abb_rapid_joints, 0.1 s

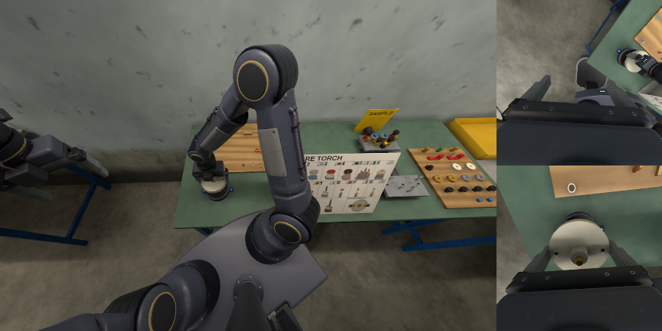R joints -24 39 -2 117 -30 36 78, 377 -73 117, 0 0 -100, -49 -87 0, 108. L joints -14 4 1 92 -19 89 16, 384 226 409, 0 0 -100, 0 -100 0, 110. Torso joints 587. Base. Head -32 59. Camera 30 -35 765, 44 -27 -86, -52 -85 0
T_ROB_R: MoveAbsJ [-23.5,39.1,-1.8,116.7,-30.5,36.1,78.2], vmax, fine, tool0;
T_ROB_R: g_MoveTo 107.7;
T_ROB_L: MoveAbsJ [-13.8,3.9,1.0,92.2,-19.4,89.3,16.0], vmax, fine, tool0;
T_ROB_L: g_MoveTo 110.0;
Set_torso [587.0];
Set_base [0.0,0.0,0.0];
Set_head [-31.6,58.9];

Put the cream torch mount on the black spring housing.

T_ROB_R: MoveAbsJ [-23.4,39.3,-1.9,116.7,-30.6,35.8,78.2], vmax, fine, tool0;
T_ROB_R: g_MoveTo 98.0;
Set_base [0.1,-0.1,0.0];
Set_head [-31.5,58.9];
